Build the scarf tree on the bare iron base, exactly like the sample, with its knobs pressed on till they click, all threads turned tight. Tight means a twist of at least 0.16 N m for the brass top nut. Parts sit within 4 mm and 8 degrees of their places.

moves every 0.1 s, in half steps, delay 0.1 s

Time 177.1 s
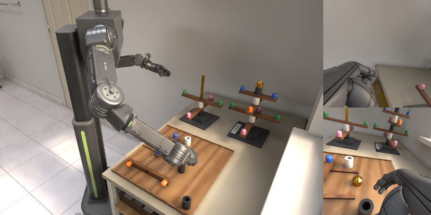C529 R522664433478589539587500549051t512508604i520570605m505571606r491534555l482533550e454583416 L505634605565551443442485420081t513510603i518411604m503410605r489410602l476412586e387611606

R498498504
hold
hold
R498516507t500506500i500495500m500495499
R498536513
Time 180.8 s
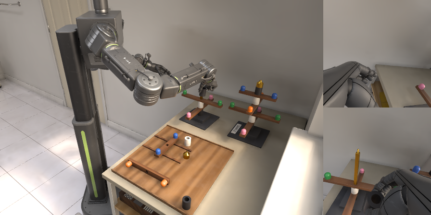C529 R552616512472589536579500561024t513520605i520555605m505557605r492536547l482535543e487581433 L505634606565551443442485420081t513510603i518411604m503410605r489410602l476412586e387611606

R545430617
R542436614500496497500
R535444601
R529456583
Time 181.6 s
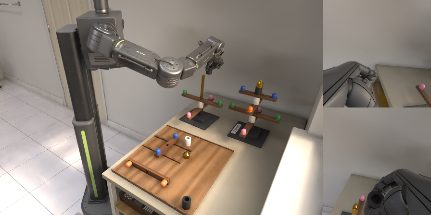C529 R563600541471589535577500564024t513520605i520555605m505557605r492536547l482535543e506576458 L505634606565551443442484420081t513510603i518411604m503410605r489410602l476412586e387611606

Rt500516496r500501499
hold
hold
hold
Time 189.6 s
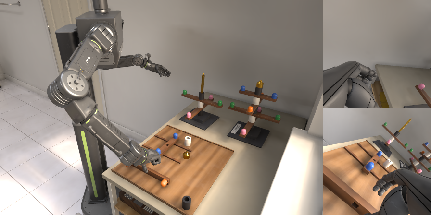C529 R487668429508599511557486581042t513512605i520566606m505567606r492533555l482533550e428570410 L504634605565551443442485420081t513510603i518411604m503410605r489410602l476412586e387611606

R504532502t500509499i500496499m500496499r500500499l500500499e491548517
R501532501500498500500t500503500i500497500m500497500r499500500l500500501e494544517
R500524503t500505499i500496499m500496499l501500500e494534514
R500514503t500499500i500499500m500499500r500500501l500500501e494524511
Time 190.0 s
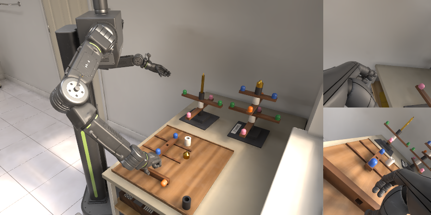C529 R488674430508599512556486582031t513518604i520561605m505562605r491533555l482533550e427579413 L504634605565551443442485420081t513510603i518411604m503410605r489410602l476412586e387611606

R500506503
hold
hold
hold
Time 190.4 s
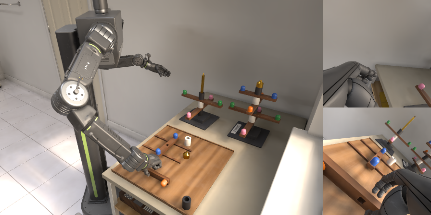C529 R488675430508599512556486582032t513517604i520561605m505562605r492533556l482533550e426580414 L504634605565551443442485420081t513510603i518411604m503410605r489410602l476412586e387611606

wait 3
R501500501
hold
hold
R500498503
hold
hold
Rt500502500i500498500m500498500
Rt500504500i500496500m500495500
Rt500504500i500496500
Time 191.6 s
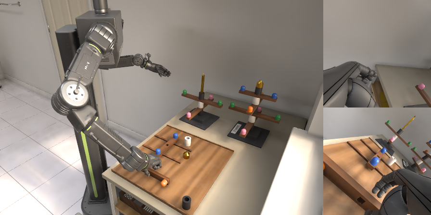C529 R488675430508599512556486582029t513519604i520560605m505560605r492533556l482533550e426580414 L504634605565551443442485420081t513510603i518411604m503410605r489410602l476412586e387611606

Rt500504500i500496500m501495500
Rt500504500i500496500m501495500
Ri500496500
Rt500504500i500496500m500495500
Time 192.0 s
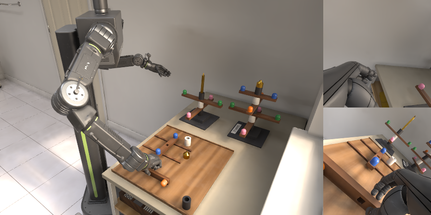C529 R488675430508599512556486582018t513523604i520555605m506554605r492533556l482533550e426580414 L504634605565551443442485420081t513510603i518411604m503410605r489410602l476412586e387611606

Rt500504500i500496500m500495500
Ri500496500m500495500
Rt500504500i500496500m500495500
Rt500499500i500495500m499500500
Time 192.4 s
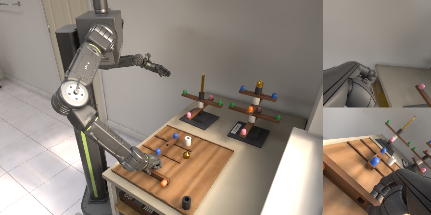C529 R488675430508599512556486582012t513526605i520551605m506550606r492533556l482533550e426580414 L504634605565551443442485420081t513510603i518411604m503410605r489410602l476412586e387611606

Rt500501500i500498500m499499500
Rt500507498i500498499m499496498r500500499l500500499
Rt501515496i499496498m500493497r500500497l501500498
R500500503497500500500t501519494i499493497m500491496
R503498506486500508500t501517494l501500498
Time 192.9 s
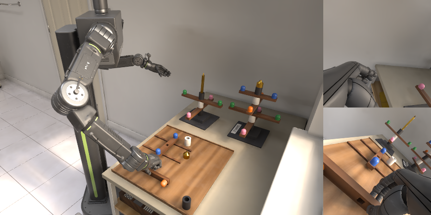C529 R488675430508599512556486582010t513526605i520549605m505549605r492533555l482533550e426580414 L504634605565551443442485420081t513510603i518411604m503410605r489410602l476412586e387611606

R507496513474500516500i498492497m499491496r500500498l501500498
R509496516465500524500i498492497r500500498
R511496517462500527500r500500498l500500498
R509496516460500527500
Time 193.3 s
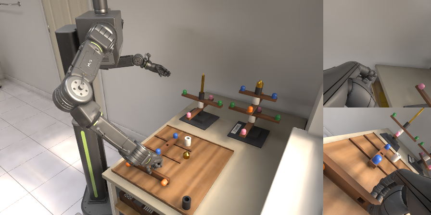C529 R489675431498600497556504583009t513527604i519549605m505549605r492533552l483533547e436571409 L504634605565551443442485420081t513510603i518411604m503410605r489410602l476412586e387611606

R508496514461500526500t502517494r500500498l500500498
R507498513461500526500
R507500513460502527500
R508504512458502526500r500501498l500501498
